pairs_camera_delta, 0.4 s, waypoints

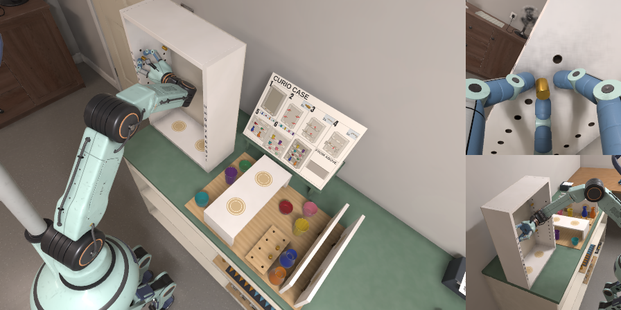R -347 -379 1072, -68 -63 37, 73 -53 43, 24, tips 0 -19 145, 18 10 146, -18 10 146. Base. Camera 1071, 7 -57 -82

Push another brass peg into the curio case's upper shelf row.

position x=+6 y=+10 z=-7 rotation rx=+0.0 ry=+0.1 rz=+0.0 grip=-8 thumb thumb_x=+0 thumb_y=-1 thumb_z=+2 index index_x=-1 index_y=-1 index_z=+0 middle middle_x=+0 middle_y=+0 middle_z=+0 | base forward=+0 left=+0 turn_left=+0.0
